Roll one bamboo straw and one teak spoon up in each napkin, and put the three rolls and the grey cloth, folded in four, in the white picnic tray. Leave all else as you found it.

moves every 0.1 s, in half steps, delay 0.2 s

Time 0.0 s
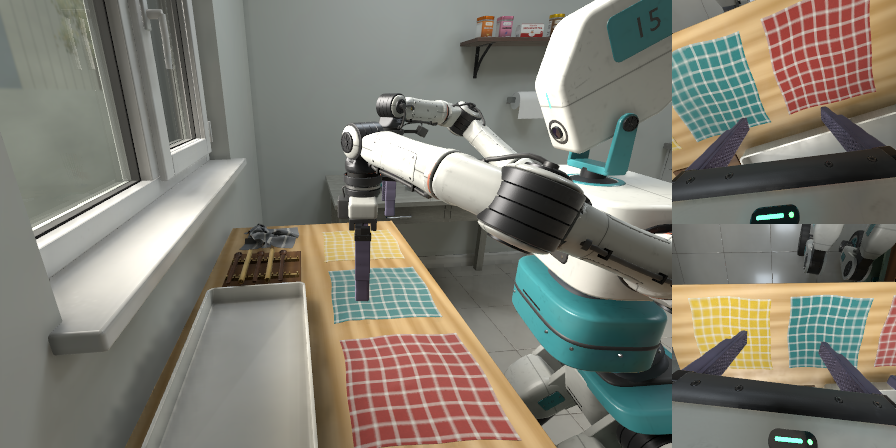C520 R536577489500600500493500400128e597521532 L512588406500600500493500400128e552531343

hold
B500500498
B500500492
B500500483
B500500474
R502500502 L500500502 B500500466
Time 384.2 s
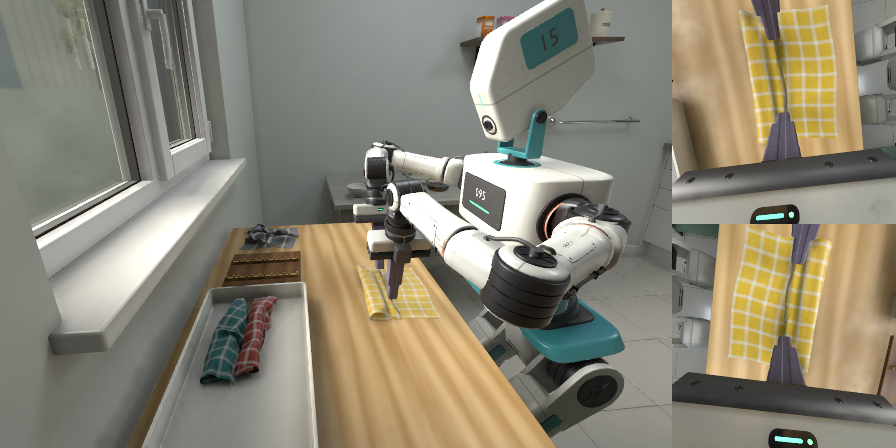C520 R529614470503597478400501490000e540552559 L532614434498597523600500510000e558559349

R492512499 L494510499
R494514499 L496514500
R496512500 L496514500
R496510500 L496510500
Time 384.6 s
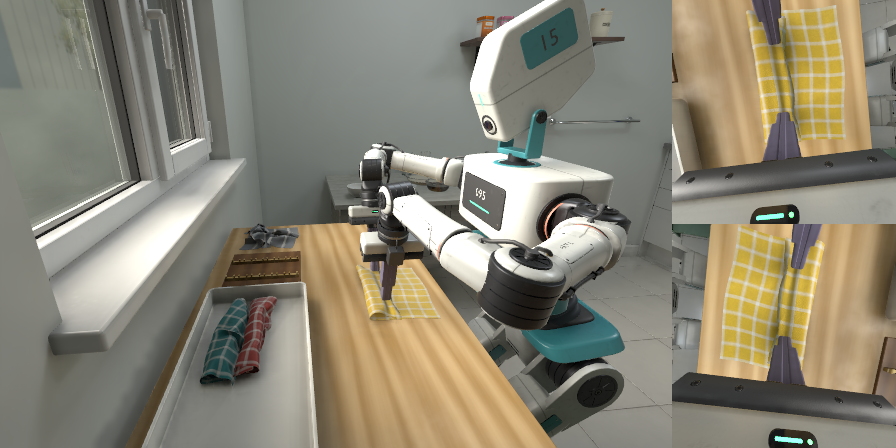C520 R525616469502597477401500490000e539553558 L528615435498597524600500510000e557560349

hold
L500502500
hold
hold
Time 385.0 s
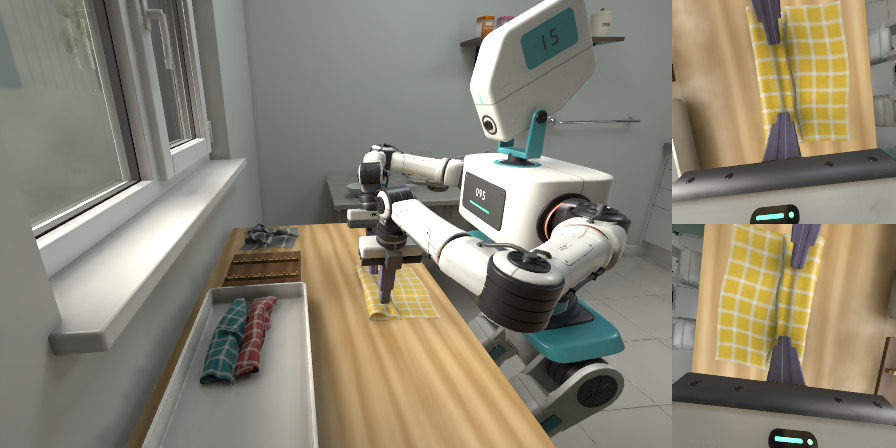C520 R525617469502597477401500490000e539554558 L527617435498597524600500510000e557561349

R498502500 L496502500
R494502499 L494502499
R490502499 L492502499
R490502499 L490502499
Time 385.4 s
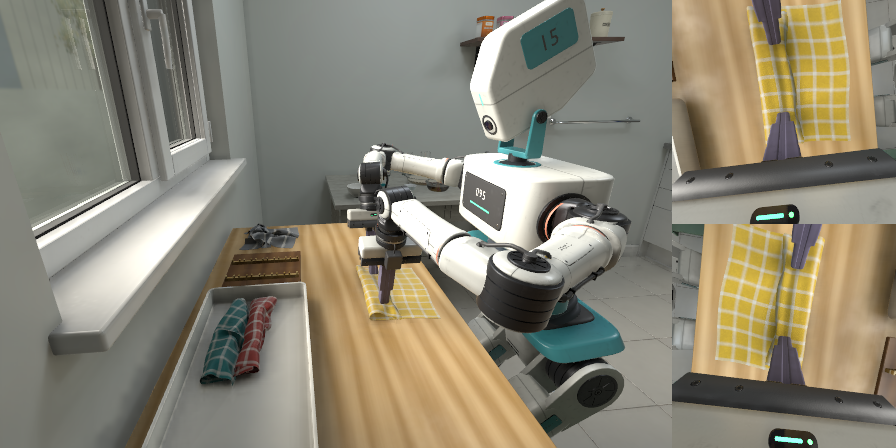C520 R524617469502597477400500490000e539554558 L527617435497597524600500510000e557561349

R488504499 L488502499
R488502499 L488502499
R488502499 L488502499
R488502499 L488502497
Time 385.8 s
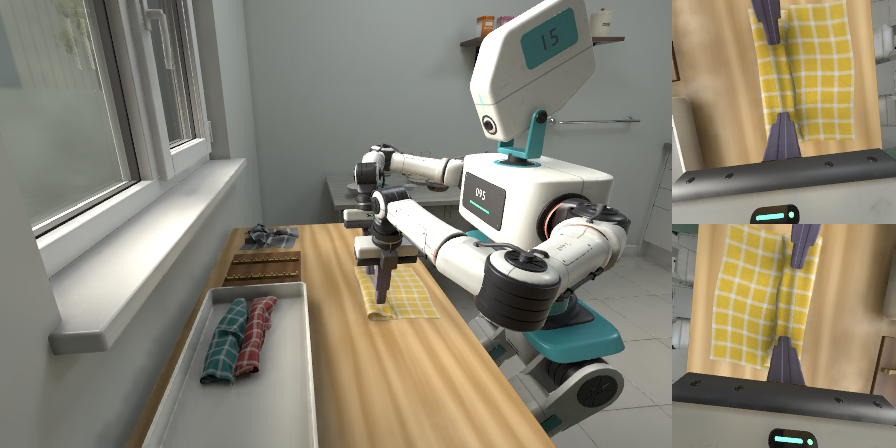C520 R522617469502597477400500490000e539555557 L525617435498597524600500509000e556561350

R488502499 L488502497
R490502499 L490502499
R492502499 L492502499
R492502499 L494502499
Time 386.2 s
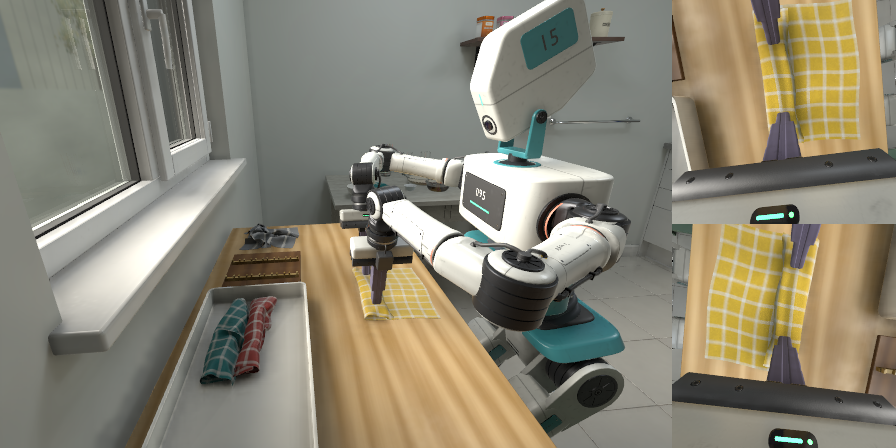C520 R519618468502597477400500490000e538555556 L522617434498597524600500510000e556561351

L496502500
hold
hold
hold
